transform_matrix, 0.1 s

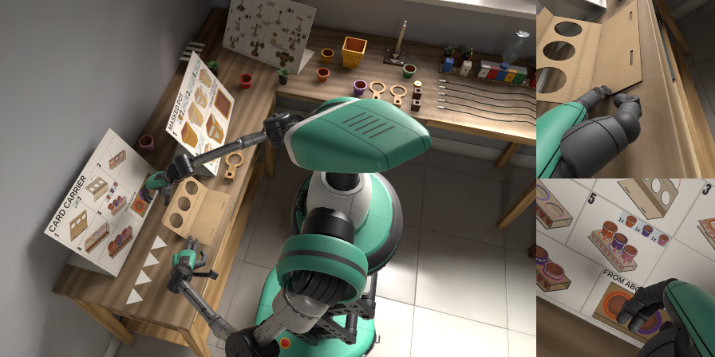R 608 -91 863, 5 19 -98, 100 -5 4, 46, tips 15 17 125, 24 78 125, 6 78 125, -10 40 66, -21 39 60. L 437 77 744, 3 -4 -100, -30 95 -4, 47, tips 52 -87 76, 28 -142 99, 6 -155 100, -10 -38 59, -21 -38 55. Base. Camera 45 567 2153, 13 -54 -83, -97 -23 0
right matrix: 0.036 0.998 0.051 0.608 0.981 -0.045 0.189 -0.091 0.191 0.043 -0.981 0.863; gripper: 0.046; thumb: 0.015 0.017 0.125; index: 0.024 0.078 0.125; middle: 0.006 0.078 0.125; ring: -0.010 0.040 0.066; little: -0.021 0.039 0.060
left matrix: -0.954 -0.297 0.034 0.437 -0.298 0.954 -0.035 0.077 -0.022 -0.044 -0.999 0.744; gripper: 0.047; thumb: 0.052 -0.087 0.076; index: 0.028 -0.142 0.099; middle: 0.006 -0.155 0.100; ring: -0.010 -0.038 0.059; little: -0.021 -0.038 0.055
base: 0.000 0.000 0.000

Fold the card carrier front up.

right matrix: 0.043 0.999 0.022 0.609 0.981 -0.046 0.187 -0.090 0.188 0.014 -0.982 0.835; index: 0.024 0.077 0.125
left matrix: -0.954 -0.301 -0.007 0.433 -0.301 0.953 0.046 0.082 -0.007 0.046 -0.999 0.728; gripper: 0.033; index: 0.027 -0.131 0.110; middle: 0.004 -0.157 0.098; little: -0.020 -0.037 0.054
